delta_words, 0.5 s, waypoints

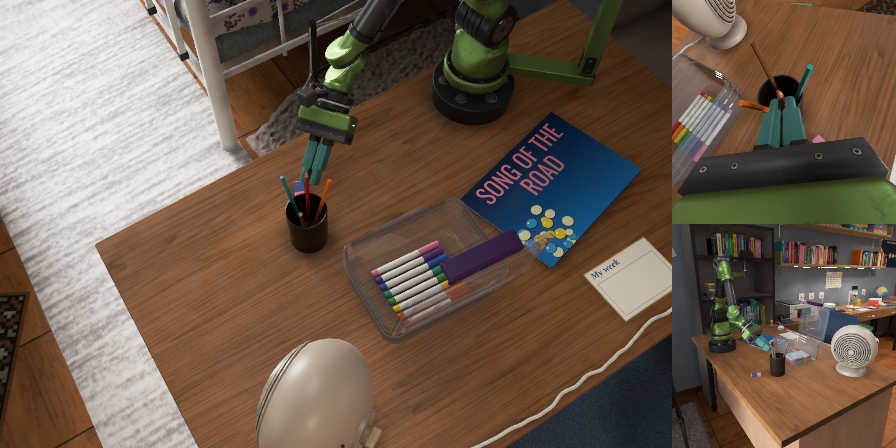R -70 1038 732, -30 61 -73, -91 4 41, 6. Camera 1172, -2 85 52, 100 2 0

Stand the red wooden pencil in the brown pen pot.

R down 3 near 1 tipaway 0 open 14
